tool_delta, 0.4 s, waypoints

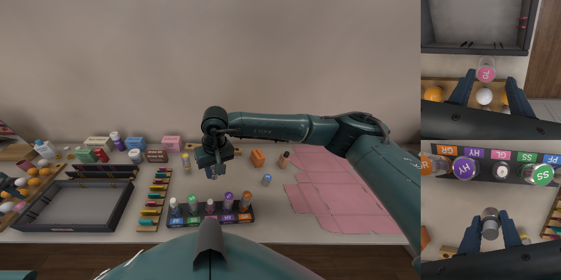R 11 400 285, 0 100 0, -93 0 -36, 28. L -687 484 213, -1 100 -1, -20 -1 -98, 48. Base. Head 0 41. Camera 1407, 0 66 75, 100 0 0

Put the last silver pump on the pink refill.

R545527500500499467492 L500500500499500500500 B500500500
